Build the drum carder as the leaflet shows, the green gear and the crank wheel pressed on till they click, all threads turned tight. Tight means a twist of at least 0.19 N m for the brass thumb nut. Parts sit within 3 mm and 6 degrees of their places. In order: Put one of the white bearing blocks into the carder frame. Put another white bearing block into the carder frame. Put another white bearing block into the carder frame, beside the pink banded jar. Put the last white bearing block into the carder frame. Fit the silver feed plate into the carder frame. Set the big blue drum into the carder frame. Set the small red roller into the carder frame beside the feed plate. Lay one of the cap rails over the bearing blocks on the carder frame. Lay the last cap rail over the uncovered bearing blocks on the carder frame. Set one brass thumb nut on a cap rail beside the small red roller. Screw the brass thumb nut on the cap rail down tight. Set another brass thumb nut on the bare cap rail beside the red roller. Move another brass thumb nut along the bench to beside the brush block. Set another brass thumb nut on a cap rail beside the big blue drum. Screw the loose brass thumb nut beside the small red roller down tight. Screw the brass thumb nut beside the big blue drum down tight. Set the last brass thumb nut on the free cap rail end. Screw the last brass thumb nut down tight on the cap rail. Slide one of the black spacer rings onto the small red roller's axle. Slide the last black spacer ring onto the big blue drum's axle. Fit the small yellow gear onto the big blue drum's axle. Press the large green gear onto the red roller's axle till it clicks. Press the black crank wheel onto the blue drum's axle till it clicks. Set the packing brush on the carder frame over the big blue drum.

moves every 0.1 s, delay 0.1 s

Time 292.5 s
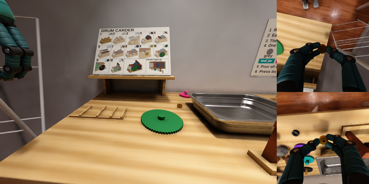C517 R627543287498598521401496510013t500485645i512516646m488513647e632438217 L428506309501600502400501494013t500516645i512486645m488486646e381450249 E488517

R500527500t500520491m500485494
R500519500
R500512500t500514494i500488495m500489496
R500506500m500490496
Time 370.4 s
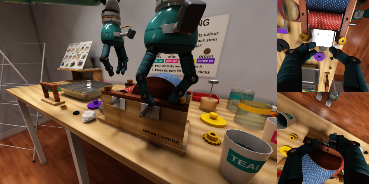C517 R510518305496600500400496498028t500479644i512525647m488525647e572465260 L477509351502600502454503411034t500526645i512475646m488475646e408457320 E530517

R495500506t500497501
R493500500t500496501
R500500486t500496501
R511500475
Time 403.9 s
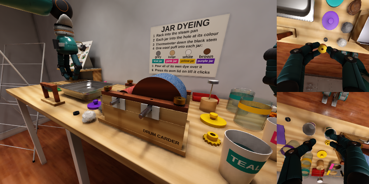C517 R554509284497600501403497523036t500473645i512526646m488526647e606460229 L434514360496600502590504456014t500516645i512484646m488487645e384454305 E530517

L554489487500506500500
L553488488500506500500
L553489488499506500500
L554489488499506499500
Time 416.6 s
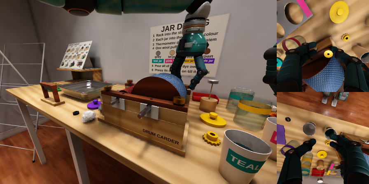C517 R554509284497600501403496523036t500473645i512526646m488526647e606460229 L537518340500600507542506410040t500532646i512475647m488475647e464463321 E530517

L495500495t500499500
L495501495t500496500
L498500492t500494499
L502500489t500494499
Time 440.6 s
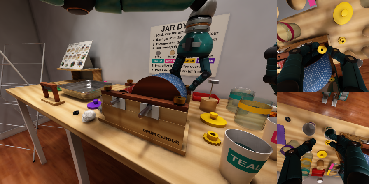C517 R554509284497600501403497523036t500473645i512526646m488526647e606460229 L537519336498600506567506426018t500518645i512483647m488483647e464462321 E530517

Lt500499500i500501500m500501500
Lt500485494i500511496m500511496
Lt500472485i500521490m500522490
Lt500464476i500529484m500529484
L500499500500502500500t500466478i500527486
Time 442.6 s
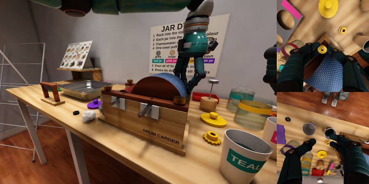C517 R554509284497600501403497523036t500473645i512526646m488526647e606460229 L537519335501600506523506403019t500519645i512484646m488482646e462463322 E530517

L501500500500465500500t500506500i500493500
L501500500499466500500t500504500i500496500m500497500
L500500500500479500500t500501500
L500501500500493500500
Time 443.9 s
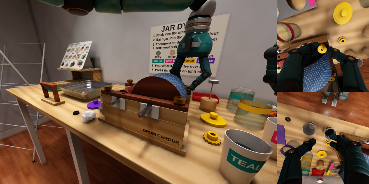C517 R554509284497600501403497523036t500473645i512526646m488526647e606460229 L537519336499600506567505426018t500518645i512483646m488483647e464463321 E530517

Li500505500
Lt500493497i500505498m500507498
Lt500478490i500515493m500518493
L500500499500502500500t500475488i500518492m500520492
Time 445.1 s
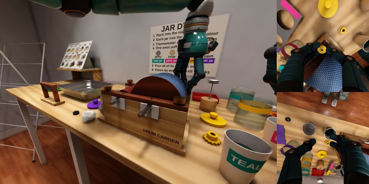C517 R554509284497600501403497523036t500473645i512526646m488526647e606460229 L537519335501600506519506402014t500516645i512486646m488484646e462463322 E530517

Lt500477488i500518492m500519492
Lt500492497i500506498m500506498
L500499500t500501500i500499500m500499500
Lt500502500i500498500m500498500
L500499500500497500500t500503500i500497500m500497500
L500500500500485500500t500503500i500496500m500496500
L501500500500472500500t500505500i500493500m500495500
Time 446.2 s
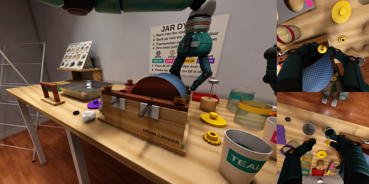C517 R554509284497600501403497523036t500473645i512526646m488526647e606460229 L537519335498600506567505426028t500523645i512478646m488478646e464463321 E530517

L500500500
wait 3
Lt500496500i500505500m500505500
hold
hold
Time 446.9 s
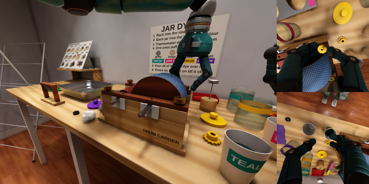C517 R554509284497600501403497523036t500473645i512526646m488526647e606460229 L537519335498600506567505426022t500520645i512482647m488481646e464463321 E530517

Lt500496500i500505500m500505500
Lt500496500i500505500m500505500
Li500505500m500501500
Lt500494498i500505498m500505498
Lt500479490i500516493m500517493
Lt500469481i500525487m500526487
Lt500474486i500520490m500521490
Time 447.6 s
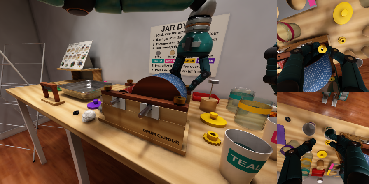C517 R554509284497600501403497523036t500473645i512526646m488526647e606460229 L537519336498600506567505426015t500517645i512485646m488484646e464463321 E530517

L500499500500508500500t500475487i500520491m500522491
L499499499500522500500
L499499499500533500500
L499499500500536500500
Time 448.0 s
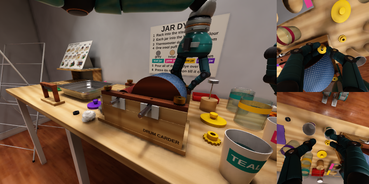C517 R554509284497600501403497523036t500473645i512526646m488526647e606460229 L537519335499600506550506413014t500516644i512486646m488484646e463463321 E530517

L499499500500528500500t500474486i500521490m500523489
L499499500500514500500t500476487i500520491m500522490
Lt500474486i500521490m500523489
Lt500471484i500524489m500526488
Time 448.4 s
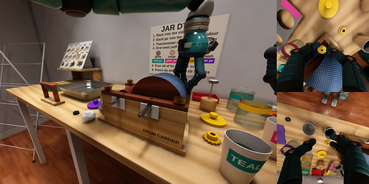C517 R554509284497600501403497523036t500473645i512526646m488526647e606460229 L537519335501600506519506402014t500516644i512486646m488484646e462463322 E530517

Lt500468481i500527487m500529486
Lt500482492i500514494m500515494
Lt500501500i500499500m500500501
Lt500502500i500498500m500498500
Lt500502500i500497500m500497500
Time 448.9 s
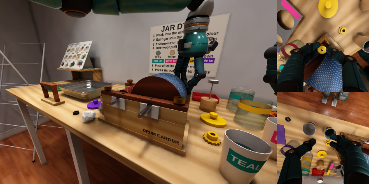C517 R554509284497600501403497523036t500473645i512526646m488526647e606460229 L537519335501600506519506402018t500518645i512484646m488483647e462463322 E530517

L500500500500492500500t500503500i500497500m500496500
L501500500500478500500i500497500m500497500
L501500500500468500500
L501500500500464500500t500501500i500497500m500498500
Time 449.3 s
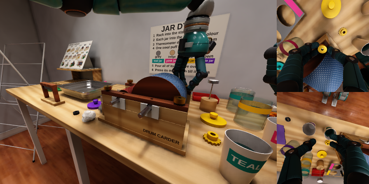C517 R554509284497600501403497523036t500473645i512526646m488526647e606460229 L537519335500600506539506408023t500521645i512481646m488480647e463463321 E530517

L501500500500471500500t500502500i500497500
L501500500500486500500t500502501
Lm500499500
hold
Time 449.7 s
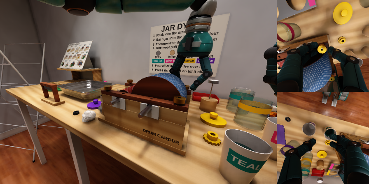C517 R554509284497600501403497523036t500473645i512526646m488526647e606460229 L537518336498600506567506426028t500523646i512478646m488478647e465463321 E530517

Li500499500
Lt500495500i500504500m500506500
hold
Lt500495500
Lt500495500i500504500m500506500
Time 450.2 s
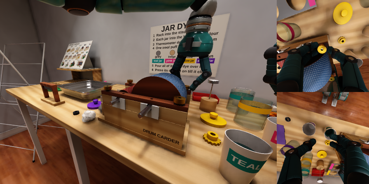C517 R554509284497600501403497523036t500473645i512526646m488526647e606460229 L537519336498600506567506426020t500519646i512481646m488482647e465463321 E530517

Lt500495500i500504500m500501499
Lt500500499i500504500
Lt500493497i500504498m500507497
Lt500479490i500514494m500519493
Lt500471485i500520491m500524490
hold
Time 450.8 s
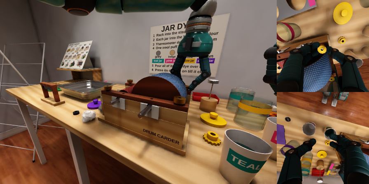C517 R554509284497600501403497523036t500473645i512526646m488526647e606460229 L537519335498600506566506426014t500516645i512485646m488484646e465463321 E530517

L499500500500508500500t500470483i500521490m500525488
L499500500500522500500t500468481i500524489m500528487
L499499500500532500500i500523489
L499499500500536499500i500523489
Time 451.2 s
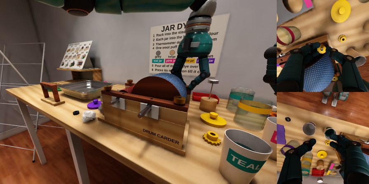C517 R554509284497600501403497523036t500473645i512526646m488526647e606460229 L537519335499600506544506410012t500515645i512486645m488486646e463463321 E530517

L499499500500529499500t500465478i500526487m500529485
L499499501500514500500
hold
hold
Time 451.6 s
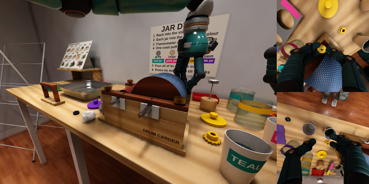C517 R554509284497600501403497523036t500473645i512526646m488526647e606460229 L537519335501600506519505402012t500514645i512486645m488486646e462463322 E530517

hold
Lt500481491i500514495m500515494
Lt500499500i500501500m500501500
Lt500501500i500499500m500499500
L500500500500497500500t500502500i500498500m500497500
L501500500500485500500t500503499i500497499m500496499e502496499
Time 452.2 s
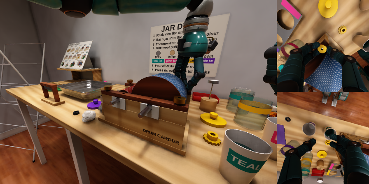C517 R554509284497600501403497523036t500473645i512526646m488526647e606460229 L537519335501600506521505402017t500518645i512484646m488484647e462463322 E530517

L501500500500472500500t500505500i500494500m500494500
L501500500500466500500t500506500i500493500m500493500
L501501500500467500500i500495501m500496501
L501500500500478500500t500502500i500498500
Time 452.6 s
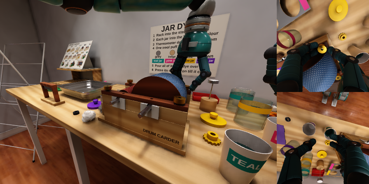C517 R554509284497600501403497523036t500473645i512526646m488526647e606460229 L537519335499600506565505424029t500524645i512477646m488478647e464462321 E530517

L500500500
hold
Li500500501
Lt500497501i500503501m500505500
Lt500496501i500504501m500506500
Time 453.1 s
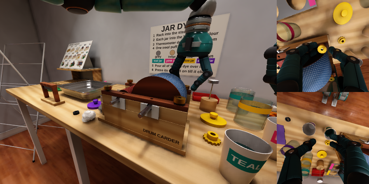C517 R554509284497600501403497523036t500473645i512526646m488526647e606460229 L537519335499600506567505426029t500523645i512478647m488478647e464462321 E530517

Lt500495500i500505500m500506500
Lt500494500i500506500m500506500
Lt500494500i500506500m500501500
Lt500497500i500506500
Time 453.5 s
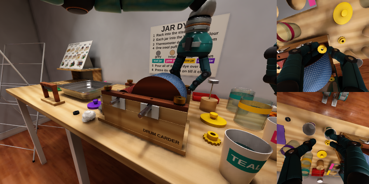C517 R554509284497600501403497523036t500473645i512526646m488526647e606460229 L537519335499600506567505426019t500518646i512483647m488483647e464462321 E530517

Lt500498499i500501499m500503499
Lt500484493i500512495m500515495
Lt500471485i500522490m500525489
Lt500472485i500522490
L500500500500503500500t500471483i500522489m500525488
L500499500500515500500t500468481i500525488m500527487
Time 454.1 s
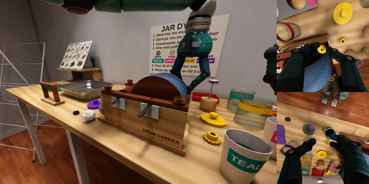C517 R554509284497600501403497523036t500473645i512526646m488526647e606460229 L537519335499600506566505425014t500515645i512485646m488484647e464462321 E530517

L499499500500529500500t500465478i500528486m500530485
L499499500500536500500t500465477i500529485m500531484
L498499500500534500500t500465477i500527486m500532483
L497499500500522500500i500523488
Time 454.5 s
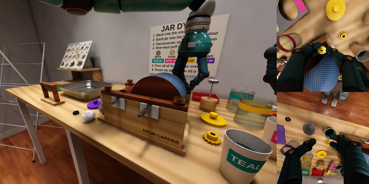C517 R554509284497600501403496523036t500473645i512526646m488526647e606460229 L537519335501600506532505405012t500515645i512489645m488484647e462463322 E530517

hold
Li500526486m500530484
hold
E498500
E485500
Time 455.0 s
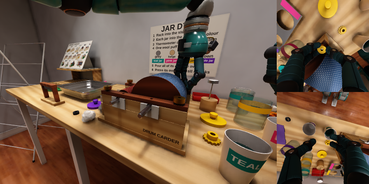C517 R554509284497600501403497523036t500473645i512526646m488526647e606460229 L537519335501600506519505402011t500515644i512487646m488485647e462463322 E530517

E459500
E426500
E394500
E369500
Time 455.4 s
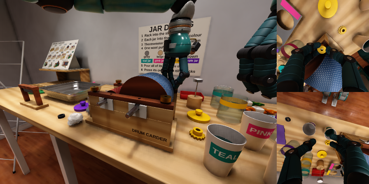C517 R543509294497600500400497503036t500473645i512526646m488526647e605460250 L516519341500600506538505408011t500515644i512487646m488485647e445463313 E519517

E354500
E349500
E356500
E373500
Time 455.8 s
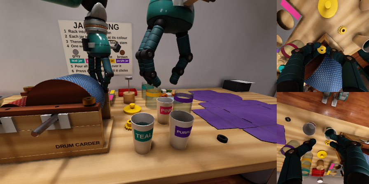C517 R493509309497600498421496439036t500473645i512526646m488526647e569460315 L443519328496600505588505453011t500515644i512487646m488485647e406463262 E479517

E401500
E436500
hold
hold
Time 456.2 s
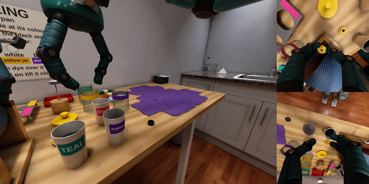C517 R468509303498600497446496416036t500473645i512526646m488526647e537460334 L414519304495600503599505486011t500515644i512487646m488485647e402463229 E459517

hold
hold
hold
hold
R515505514500497500500 Lt500469481i500524488m500528486
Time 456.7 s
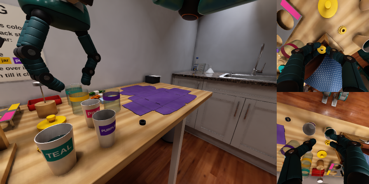C517 R467509303498600497448496415036t500473645i512526646m488526647e535460335 L413519303495600503599505487011t500515644i512487646m488485647e402463227 E458517

R530509529500495500500 Lt500485493i500511495m500513494
R537511535499494500500 L500499500500500501500t500501500i500499500m500499500
R537511535499494500500 L500498499t500502500i500498500m500498500
R537511535500494500500 L500491499t500502500i500498500m500497500
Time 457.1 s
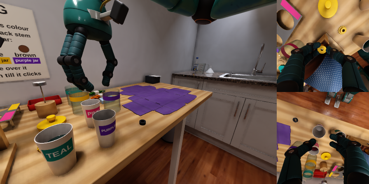C517 R479513314498600496454496411036t500473645i512526646m488526647e554463337 L413519303494600503599506487015t500516645i512486646m488484647e401462227 E458517

R536512534500494500500 L500481499t500503500i500497500m500497500
R533514531500495500500e540499495 L500472496t500508500i500491500m500491500
R530518529500495500500 L498468492m500493500
R527520527500495500500 L496468488
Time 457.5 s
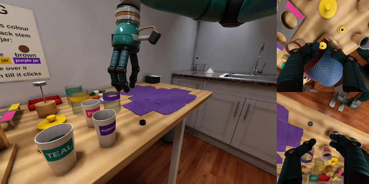C517 R496520330498600495462495407036t500473645i512526646m488526647e572464336 L412508301494600504599506487029t500523645i512478646m488477647e402457226 E458517

R524525523500496500500 L494474483500499499500
R515534515500497500500 L492482472
R506541507500498500500 L490491465499499500500
R501534501 L492498474
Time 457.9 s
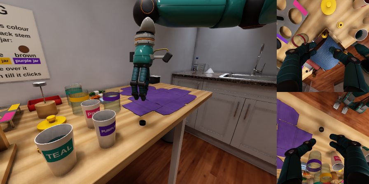C517 R503532336498600494467494406036t500473645i512526646m488526647e578469334 L409500292495600504599506488033t500526645i512475647m488475647e396453216 E458517

R500520500 L497500491
R500510500
R500505500
hold
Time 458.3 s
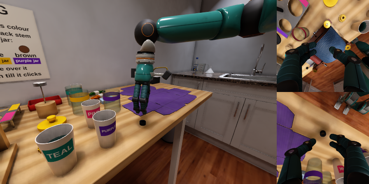C517 R503540337498600495467494406036t500473645i512526646m488526647e578472334 L408500288495600503599505488033t500526645i512475647m488475647e395453214 E458517

R500500500
R500500500
hold
hold
hold
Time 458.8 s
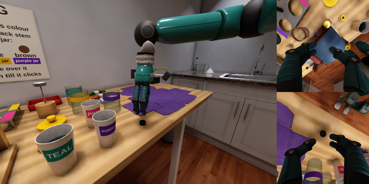C517 R503540337498600495467494406036t500473645i512526646m488526647e578472335 L408500288495600503599505488033t500526645i512475647m488475647e395453214 E458517

R500513499
R500526499
R501531499
R500526500e498509501
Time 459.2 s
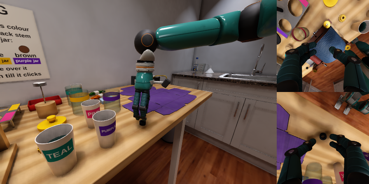C517 R503549336498600495467494406036t500473645i512526646m488526647e577476335 L408500288495600503599505488033t500526645i512475647m488475647e395453214 E458517

R500516500
hold
R500502499
Rt500499501
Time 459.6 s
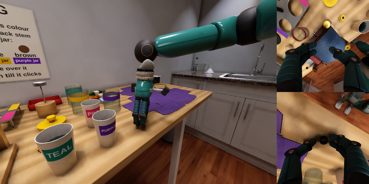C517 R503552336498600495467495406036t500473645i512526646m488526647e577476335 L408500288495600503599505488033t500526645i512475647m488475647e395453214 E458517

Rt500503501i500496500m500496500
Rm500495500
Rt500504500i500496500m500495500
Rt500505500i500496500m500495500
Rt500505500i500496500m500495500
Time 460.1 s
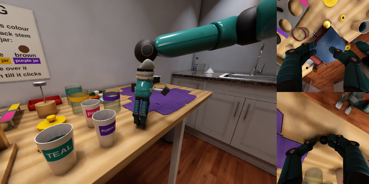C517 R503552336498600496467495406028t500476646i512521646m488520647e577476335 L408500288495600503599505488033t500526645i512475647m488475647e395453214 E458517

Rt500505500i500496500m500495500
Rt500505500i500496500m500495500 L500499500
Rt500505500i500496500m500495500
Rt500505500i500496500m500495500
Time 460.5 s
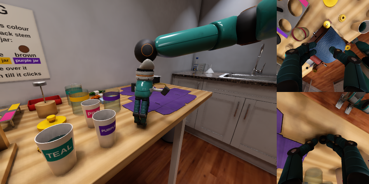C517 R503552336498600496467495406020t500479646i512517646m488515647e577476335 L408500288495600503599505488033t500526645i512475647m488475647e395453214 E458517

Rt500505500i500496500m500495500
Rt500506500i500496500m500495500
Rt500501500i500495500m500499500
Rt500504499i500499500m500497499
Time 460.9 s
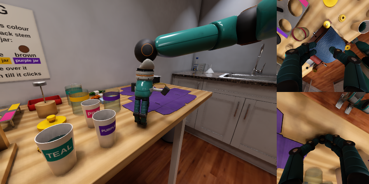C517 R503552336498600496467495406015t500481646i512514647m488512647e577476335 L408500288495600503599505488033t500526645i512475647m488475647e395453214 E458517

Rt500508497i500496498m500494497
Rt500512495i500494497m500491496
Rt500513495i500493497
hold
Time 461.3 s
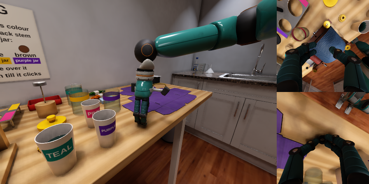C517 R503552336498600495467495406013t500482645i512513646m488511646e577476335 L408500288495600503599505488033t500526645i512475647m488475647e395453214 E458517

hold
R500486499
R500469499
R500454500i500494498m500492497
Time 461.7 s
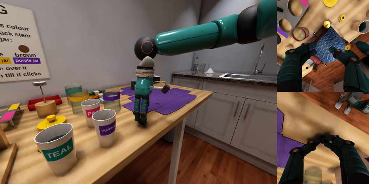C517 R503546336498600495467495406009t500486644i512512646m488511646e578474335 L408499288495600503599505488033t500526645i512475647m488475647e395453214 E458517

R498450499500499500500
R493451500500497500500
R486455501501496500500
R476461503501495499500
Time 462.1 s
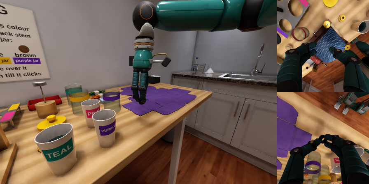C517 R499523337498600496471496404008t500486644i512513646m488511647e576466335 L408499288495600503599506488033t500526645i512475647m488475647e395453214 E458517

R468466504501495499500e465490506
R459473504502494499500
R453478505502493500500
R449483506502493500500
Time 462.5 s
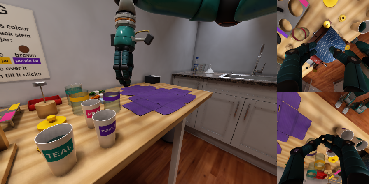C517 R480512339499600498480498402008t500486644i512513646m488511647e558463337 L408500288495600503599506488034t500526645i512475647m488475647e395453214 E458517

R450484506502493500500
R469491503
R489497501501498500500
R500500501501500500500
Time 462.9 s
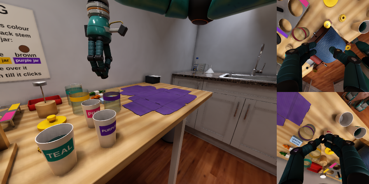C517 R470508340500600499486499401008t500486644i512513646m488511647e543462337 L408500288495600503599505488034t500526645i512475647m488475647e396453214 E458517

hold
hold
hold
hold
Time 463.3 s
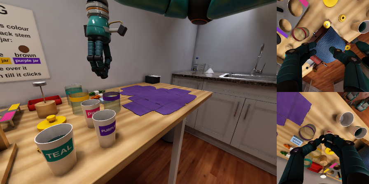C517 R470508340500600500485500401008t500486644i512513646m488511647e543462337 L408500288495600503599505488034t500526645i512475647m488475647e395453214 E458517

hold
B499502499
B498505498
B497508498
B496511497
